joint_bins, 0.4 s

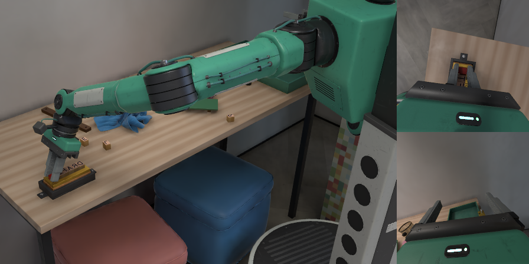R joints 11 -9 8 126 25 -57 161, 635 -205 995, 96 27 -7, 26 -96 -14, 110. L joints 83 106 -109 86 -112 65 97, 263 862 797, -11 38 -92, 96 29 0, 21. Torso joints 586. Base. Camera -898 1063 1648, 74 -41 -53, -47 -88 4

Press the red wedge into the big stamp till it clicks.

129 127 127 128 126 127 128 255 131 124 118 123 129 121 130 0 127 128 128 128
